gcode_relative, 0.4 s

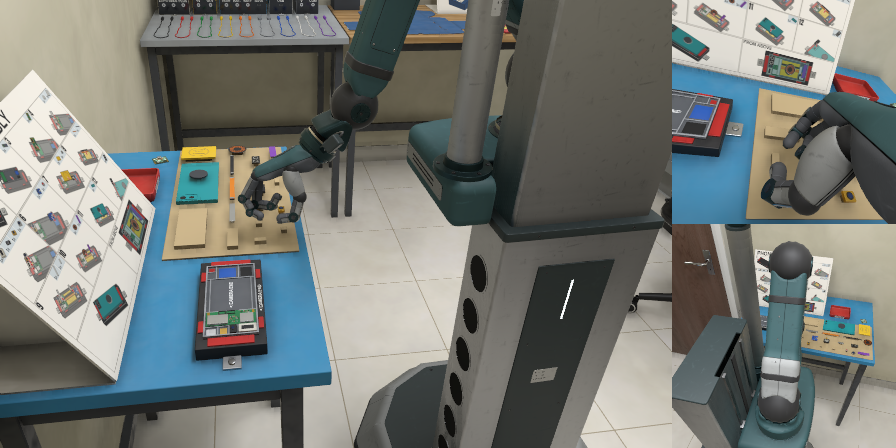R 6 466 43, -36 17 -92, 43 90 0, 11, tips 17 29 107, 18 65 107, 6 43 74. Base. Camera -801 529 542, 83 -18 -53, -19 -98 3

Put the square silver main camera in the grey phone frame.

G91 G1 X-1.2 Y0.0 Z0.9 A0.0 B0.0 C0.0 S10.8
M100 (base) 0.0 0.0 -5.6
